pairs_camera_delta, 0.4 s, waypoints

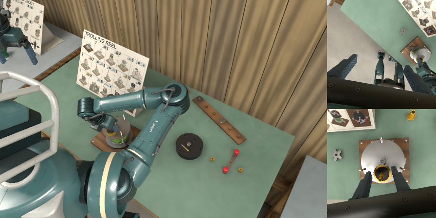R -220 73 1058, 18 36 92, 90 31 -30, 46. L -517 -174 919, 3 65 76, 99 6 -10, 110. Base. Camera 990, -3 -64 -77

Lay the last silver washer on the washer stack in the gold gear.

R: position x=+11 y=-36 z=-38 rotation rx=+0.1 ry=+0.3 rz=+0.4 | L: position x=+0 y=+0 z=+0 | base forward=+0 left=+0 turn_left=+0.0
